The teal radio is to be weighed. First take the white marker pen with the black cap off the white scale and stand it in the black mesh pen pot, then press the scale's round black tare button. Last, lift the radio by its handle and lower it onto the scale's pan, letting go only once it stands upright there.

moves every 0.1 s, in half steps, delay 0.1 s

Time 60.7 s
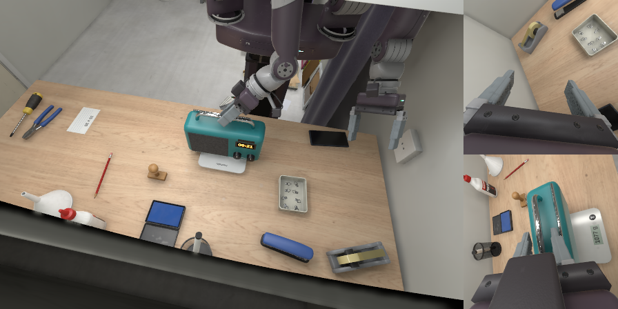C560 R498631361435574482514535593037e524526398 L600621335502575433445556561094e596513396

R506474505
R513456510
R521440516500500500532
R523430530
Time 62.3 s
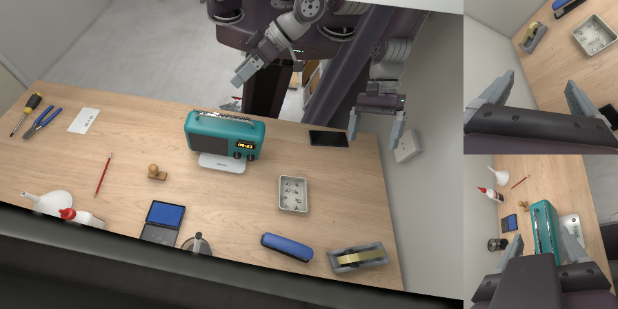C560 R508604374435574482514535593069e521507420 L600621335502575433445556561094e596513396

hold
hold
hold
hold
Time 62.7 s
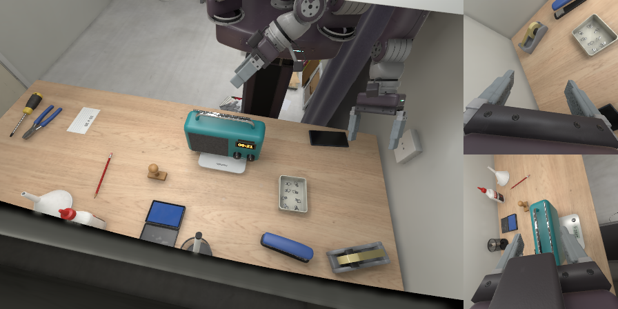C560 R508604374435574482514535593069e521507420 L600621335502575433445556561094e596513396

done
